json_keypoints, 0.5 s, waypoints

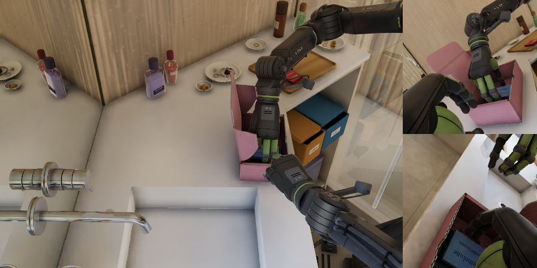R 427 -11 890, 0 0 -100, -6 100 0, 58, tips 15 10 124, 24 83 125, 6 83 125, -10 40 64, -22 40 57. L 387 149 962, 18 -48 -86, -50 71 -50, 29, tips 15 -25 124, 23 -69 125, 6 -69 125, -10 -40 66, -22 -39 60. Base. Camera 456 831 1715, 13 -72 -68, -98 -18 0
{"right": {"points": [426.3, -11.9, 1009.5, 428.9, -50.6, 889.4, 424.5, 27.8, 889.7], "thumb": [14.6, 9.7, 124.4], "index": [23.7, 83.2, 125.3], "middle": [6.5, 83.2, 125.4], "ring": [-9.7, 40.4, 64.4], "little": [-21.9, 40.1, 57.5]}, "left": {"points": [366.3, 207.5, 1064.5, 375.2, 166.8, 949.3, 399.7, 131.8, 974.2], "thumb": [14.9, -24.7, 124.3], "index": [23.5, -69.3, 125.3], "middle": [6.3, -69.1, 125.1], "ring": [-10.0, -40.2, 66.2], "little": [-21.5, -39.0, 59.9]}, "base": [0.0, 0.0, 0.000]}

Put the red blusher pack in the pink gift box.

{"right": {"points": [425.9, -13.4, 1035.5, 428.4, -52.2, 915.4, 424.1, 26.4, 915.7], "thumb": [14.7, 8.8, 124.4], "index": [23.6, 83.0, 125.3], "middle": [6.5, 83.1, 125.4], "ring": [-9.7, 40.3, 64.9], "little": [-21.6, 38.7, 59.5]}, "left": {"points": [366.5, 207.5, 1064.5, 375.4, 166.8, 949.3, 399.9, 131.8, 974.1], "thumb": [15.1, -24.6, 124.3], "index": [23.4, -69.5, 125.3], "ring": [-10.8, -40.3, 66.2], "little": [-21.9, -39.0, 59.5]}}
